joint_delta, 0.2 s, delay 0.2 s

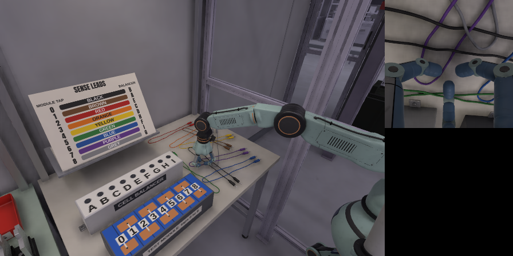R joints -35 67 41 -5 66 -138, 546 407 16, 0 0 -100, -100 8 0, 22, tips 0 -20 133, 16 9 132, -17 9 132. Torso joints 279. Base. Camera -135 814 742, 75 -38 -54, -44 -90 3

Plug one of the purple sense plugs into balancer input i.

R500535467502493499501t500500500i500500500m500500500
